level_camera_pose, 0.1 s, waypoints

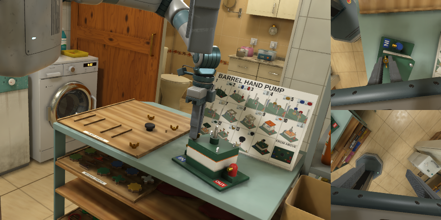R 43 34 396, 0 100 0, -5 0 -100, 128. L 146 405 980, 0 100 0, 48 0 87, 17. Camera 530, 4 32 95, 99 -11 0
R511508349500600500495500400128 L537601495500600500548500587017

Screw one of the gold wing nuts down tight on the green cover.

L536601495500600500587500550000
